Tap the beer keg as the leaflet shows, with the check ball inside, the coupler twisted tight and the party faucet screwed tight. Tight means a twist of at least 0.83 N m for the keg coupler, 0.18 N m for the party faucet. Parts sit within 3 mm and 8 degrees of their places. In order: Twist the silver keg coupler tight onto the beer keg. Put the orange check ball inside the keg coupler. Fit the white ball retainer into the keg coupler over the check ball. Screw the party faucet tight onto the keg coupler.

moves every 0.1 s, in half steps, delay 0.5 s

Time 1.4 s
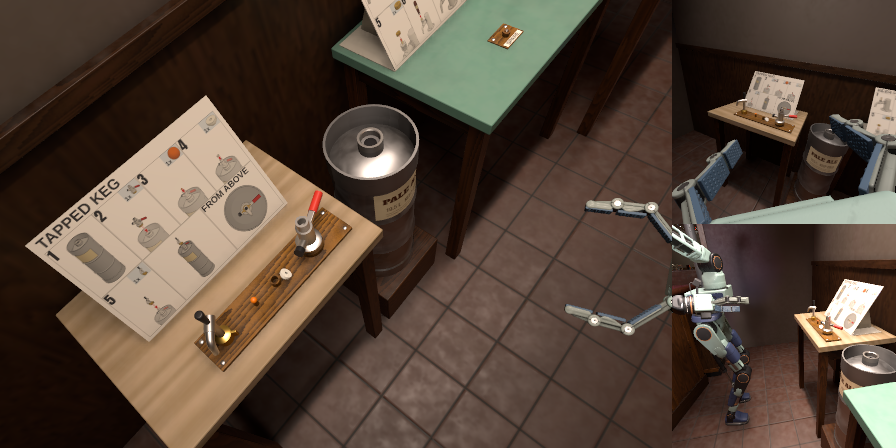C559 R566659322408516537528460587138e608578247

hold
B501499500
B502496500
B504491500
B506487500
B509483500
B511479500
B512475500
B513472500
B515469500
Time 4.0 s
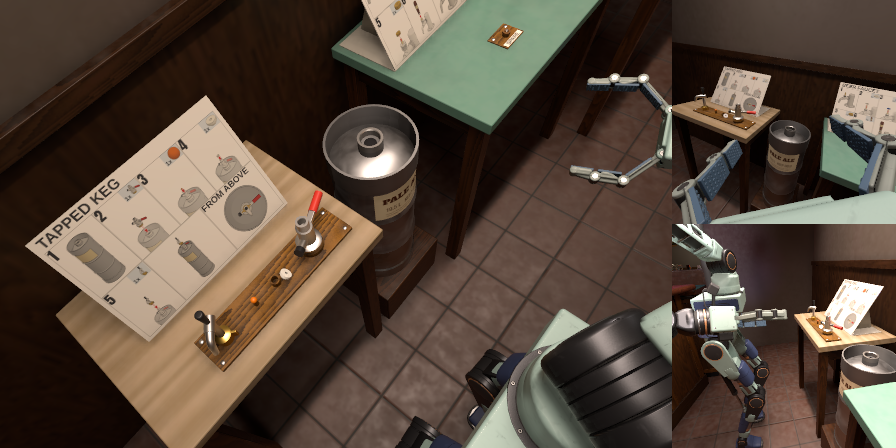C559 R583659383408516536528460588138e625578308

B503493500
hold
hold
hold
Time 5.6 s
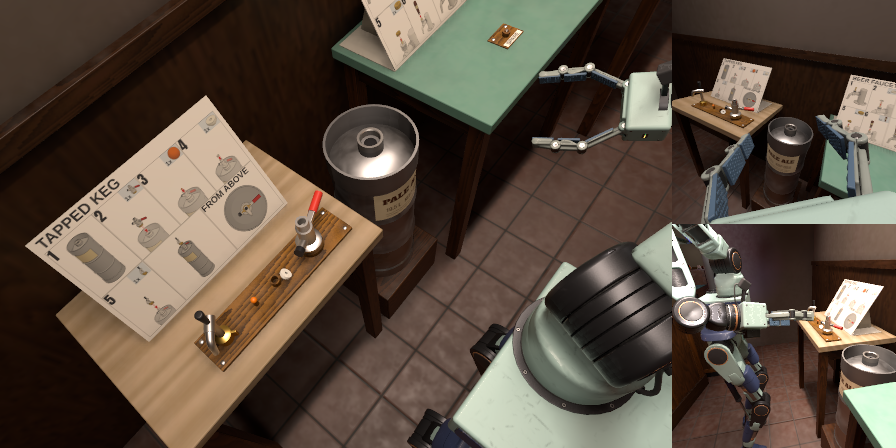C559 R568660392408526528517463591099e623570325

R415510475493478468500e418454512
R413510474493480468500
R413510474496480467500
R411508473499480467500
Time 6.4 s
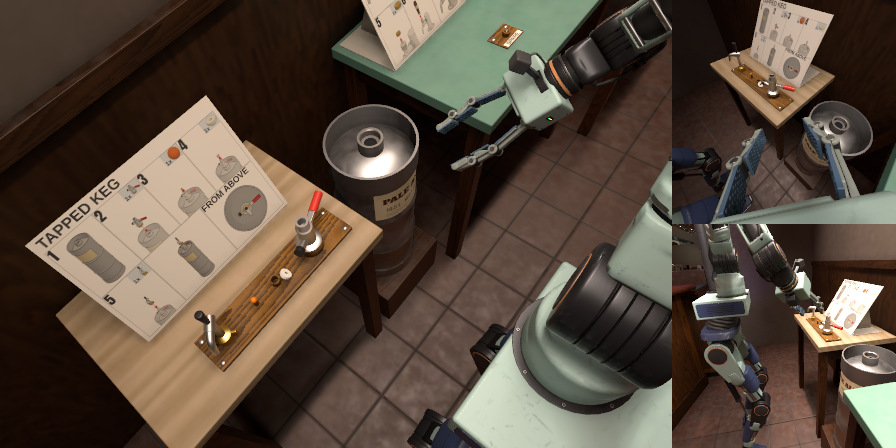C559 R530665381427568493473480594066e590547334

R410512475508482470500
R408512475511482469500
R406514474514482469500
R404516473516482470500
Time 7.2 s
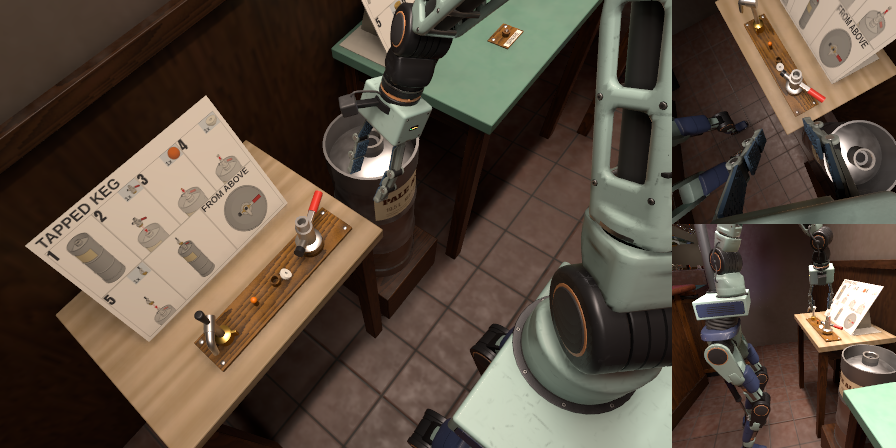C559 R491670370472595485441496581066e549539332

R436530483507494492500
R458530489504496498500
R481518493
R493506496
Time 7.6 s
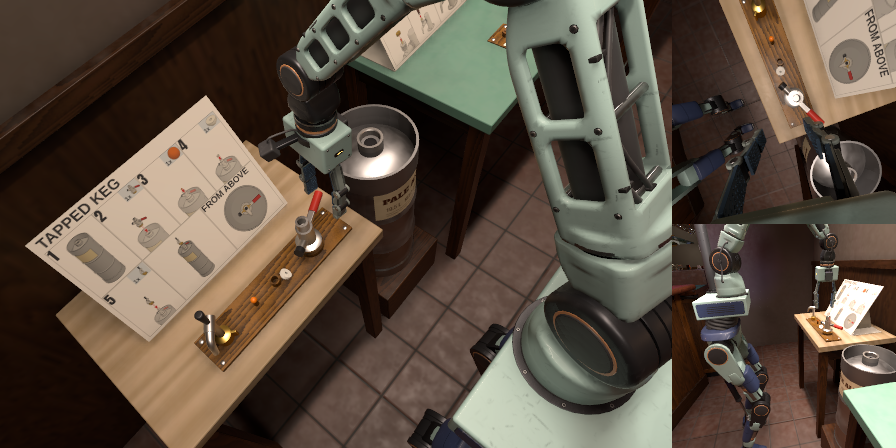C559 R470674364494600495431500572066e527543329

hold
hold
R502516513
R506536522
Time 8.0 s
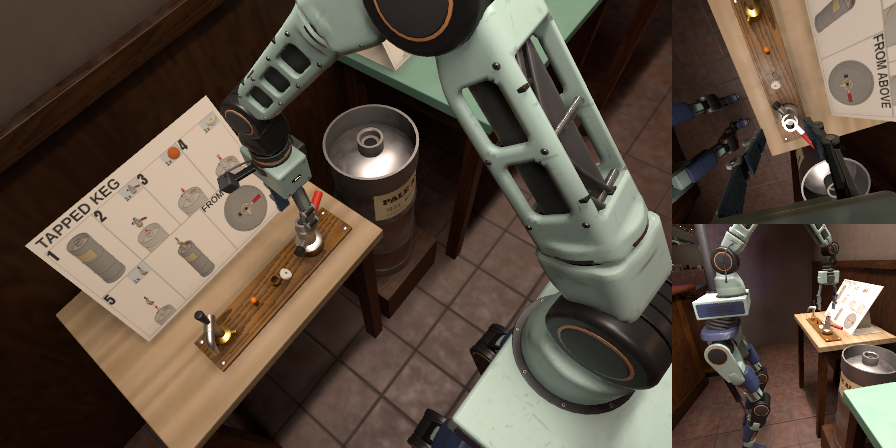C559 R458681360501600500428501570066e512549328

R506560522500502500500
R503574514
R501572505
R499562502
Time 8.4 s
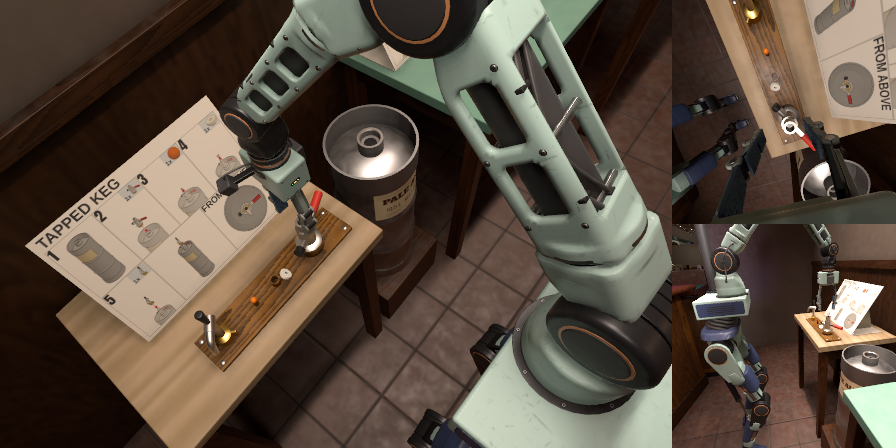C559 R457681360500600500428500570066e511550328

R500546500
R500532500e490520513
R500524500e494516510
R500520500e493514508
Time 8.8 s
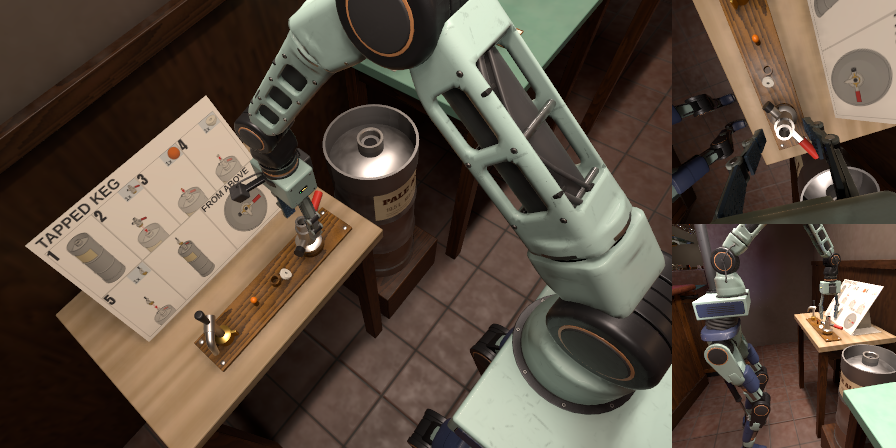C559 R458694364500600500429500570066e507557333

R500512500
hold
hold
R501500498500500500460
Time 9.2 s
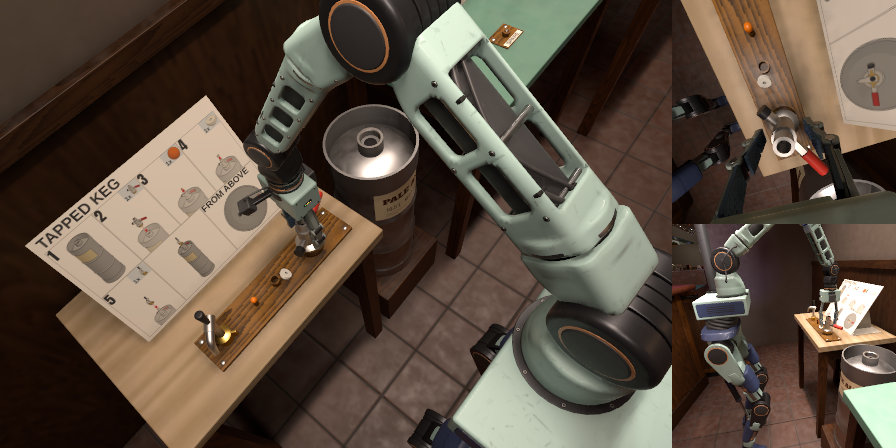C559 R458704364500600500429500570066e503563337

R501500498500500500460
R500500500500500500460
R500500500500500500460
R500500500500500500460
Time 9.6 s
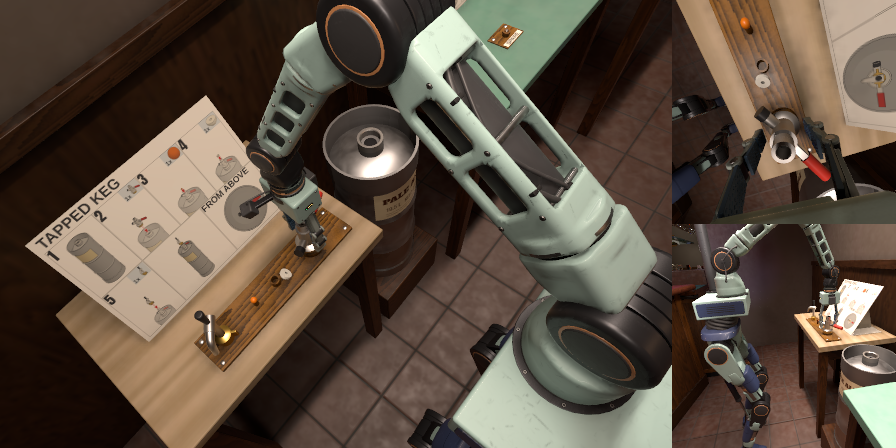C559 R458706364500600500429500570066e502565338

R500500500500500500490
R500496500500500500490
R500482500500500500490
R500464500
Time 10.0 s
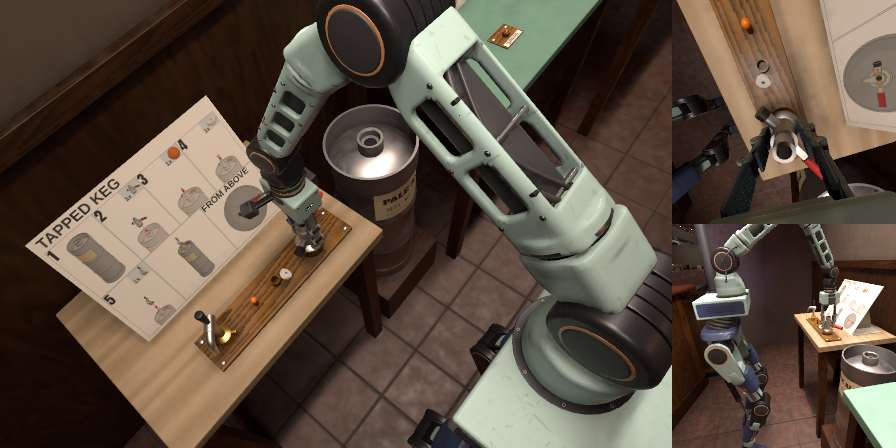C559 R458706364500600500429500570038e502565337

R500450500
R499446502
R499464502
hold
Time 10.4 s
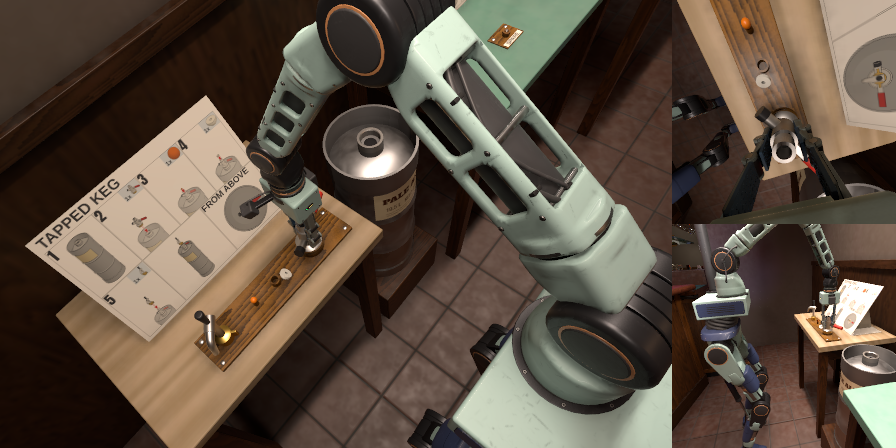C559 R458706364500600500429500570035e502565337

hold
hold
R509488520500498500500
R520482545500492500500
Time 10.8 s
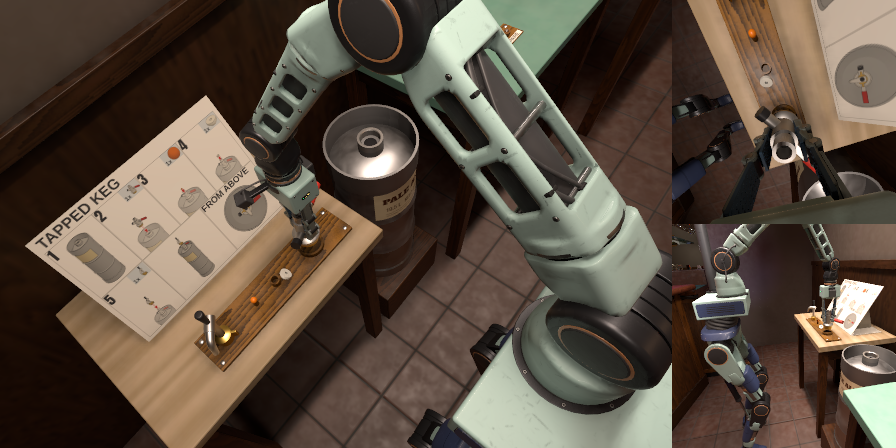C559 R458696364500600500429500570035e505559335

R529482564500480500500
R533488571500470500500
R533490573502466501500
R534492572502464501500e537516543
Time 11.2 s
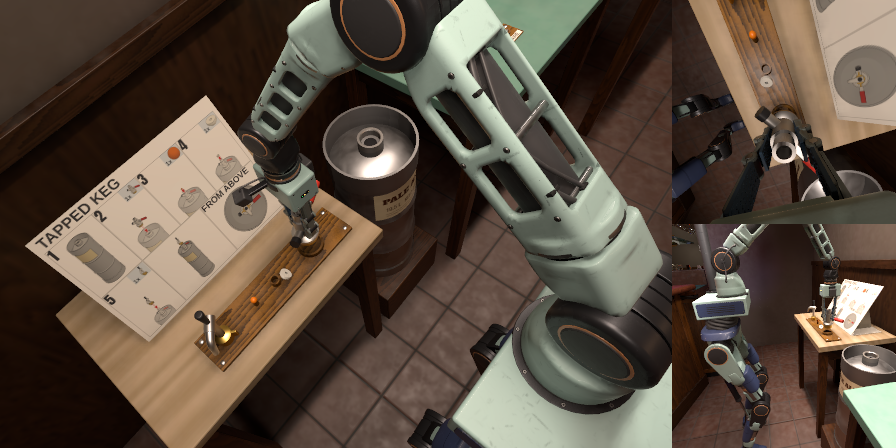C559 R458696365500600500429500570035e506559334

R533494571500464500500e537518543
R531494570500464500500e535520539
R533494571502462501500e534522537
R534496569502462501500e534524537
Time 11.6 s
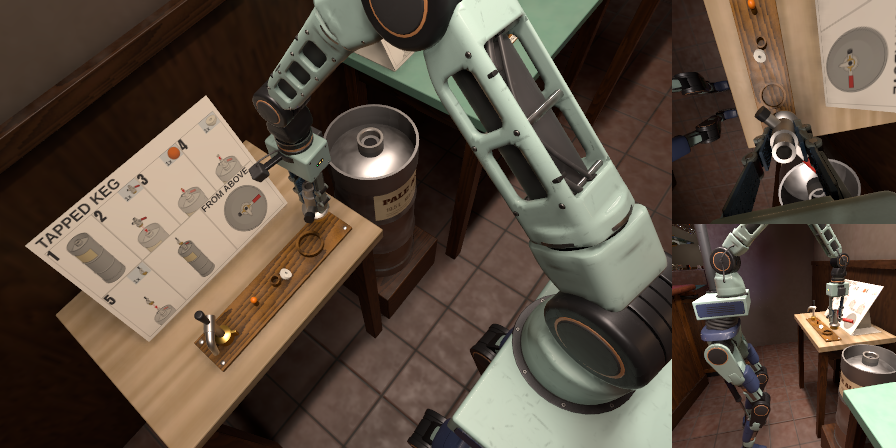C559 R464693379500600500418500557035e512559341

R533496571502464501500
R533496571502464501500
R533498571502464501500
R534498569503464499500
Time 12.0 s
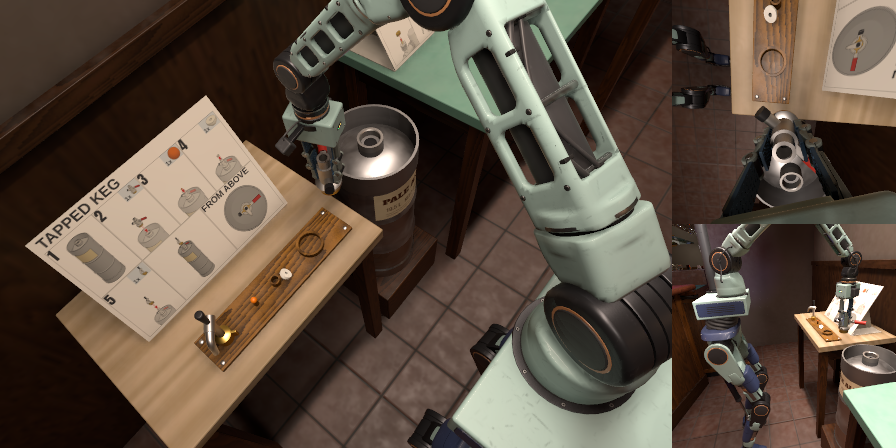C559 R471692394500600499405500532035e520563350

R532500568503464499500
R534500569502464501500
R535502570500466500500
R535504567500470500500
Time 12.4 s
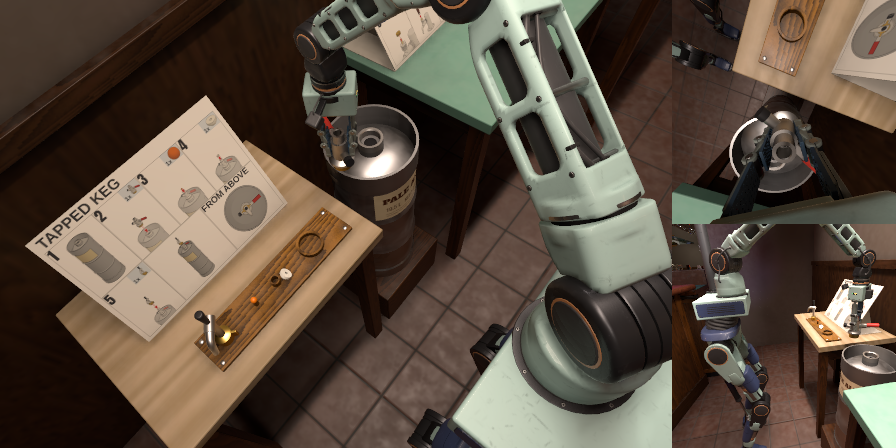C559 R479692410500600500400500504035e527569358

R530508555502480501500
R527510541502490501500
R514504520
hold
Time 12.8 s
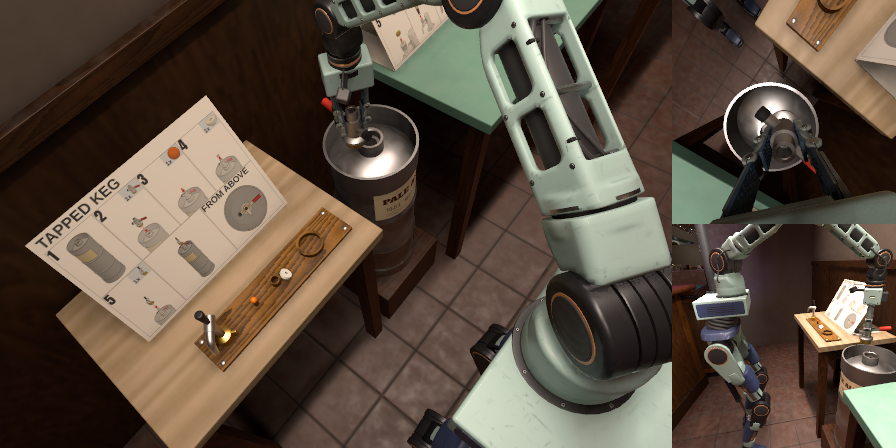C559 R486693425500600500403500477035e532577365

hold
R500496500
hold
R502498497
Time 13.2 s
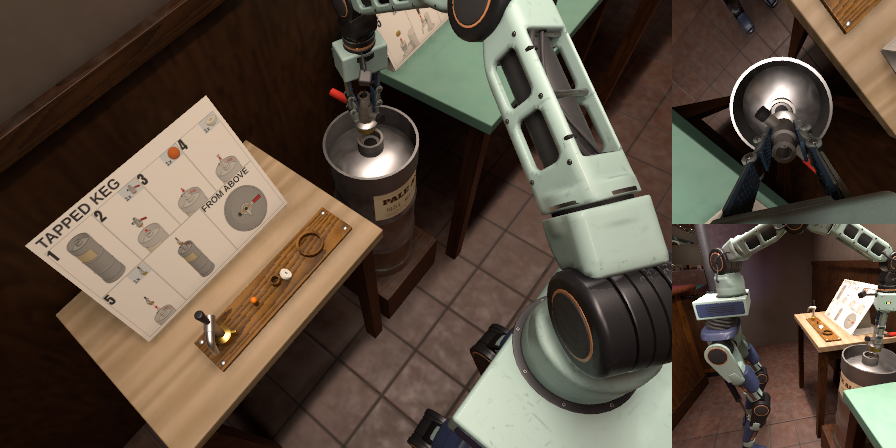C559 R492695436499600499407499464035e536587370

R504510486
R507522476
R506526482e507502504
R501522494e506512506
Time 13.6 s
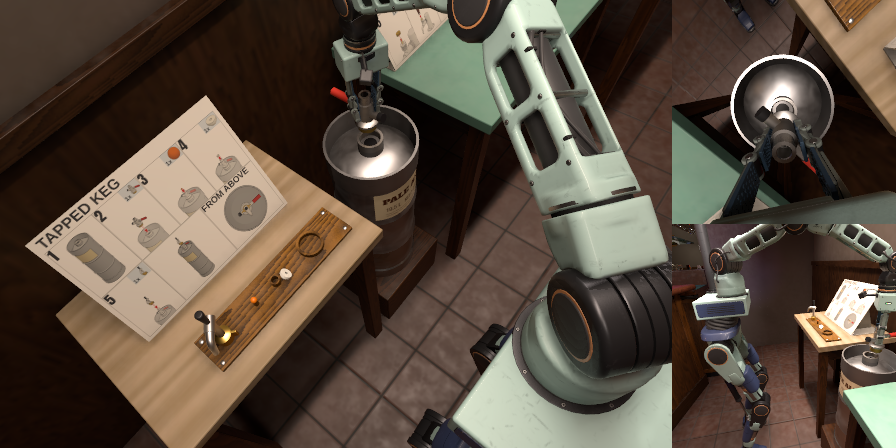C559 R492695436500600500407500464035e536587370

R500520500
R500520500
R500518500
R500518500500502500500
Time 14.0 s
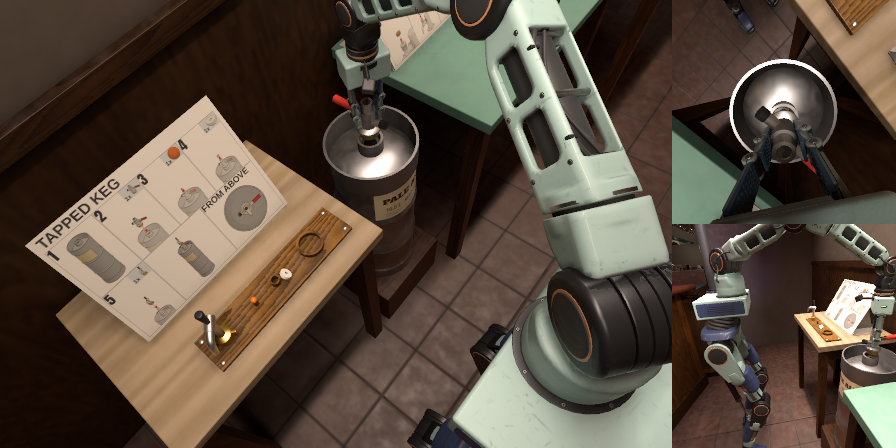C559 R493699433500600500407500464035e536586370

R500510500500518500500
R500504500500540500500
R500504500500570500500
R501504498500592500500
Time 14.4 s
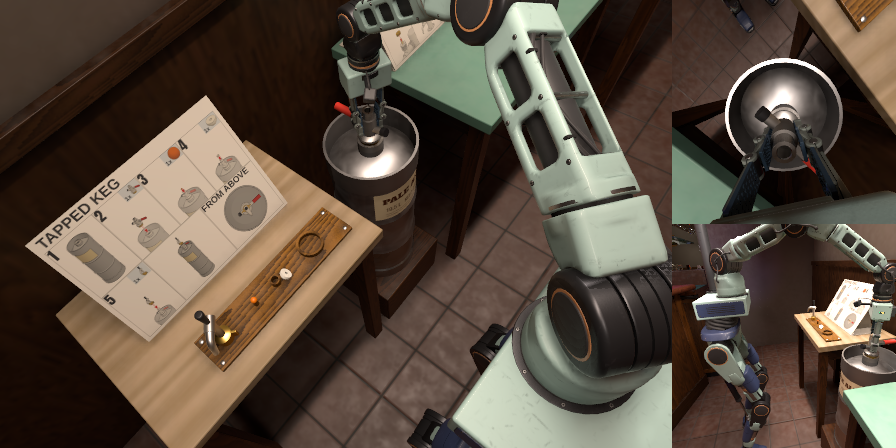C559 R494705433500600499407499464035e537589371

R500504500498602499500
R500504500498606499500
R500504500499604497500e478500494
R500502500499598497500
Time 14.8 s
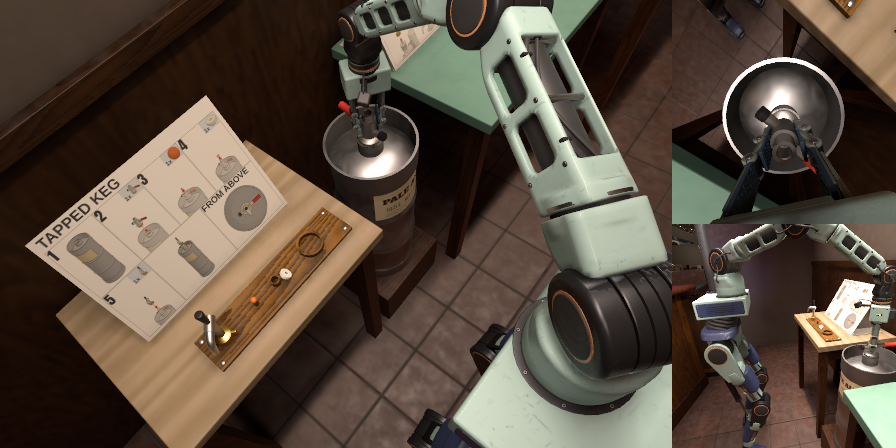C559 R493706433499600499401499485035e535590371

R500502500500588500500
R500502500500576500500
R500502500500562500500
R500502500500546500500
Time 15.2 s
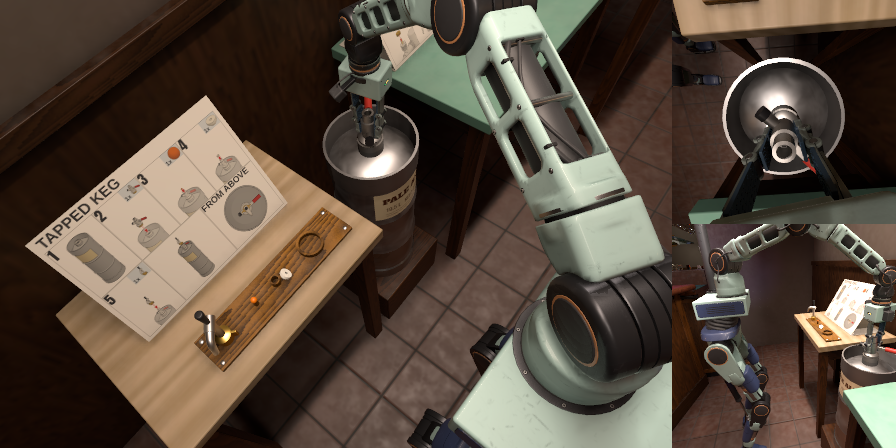C559 R493706433499600499418500558035e530589369

R500500500500528500500
hold
hold
R498500499502502501500
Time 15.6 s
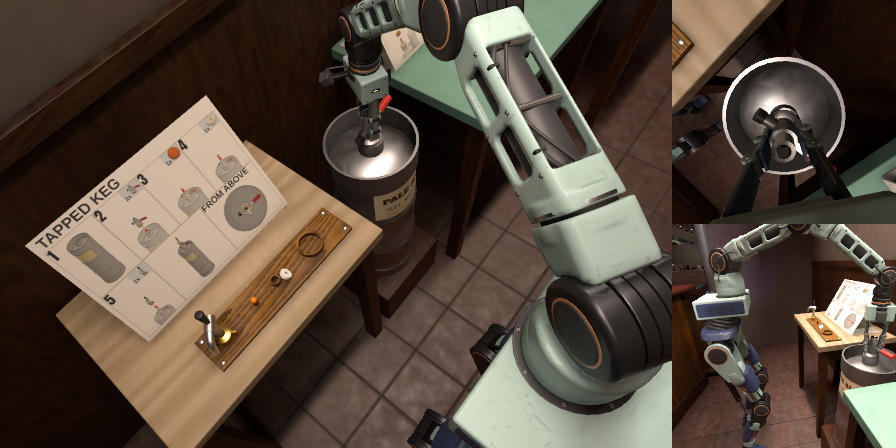C559 R494706433500600499465500594036e526588367

R498504499500496500530
R498504499500496500500
hold
hold
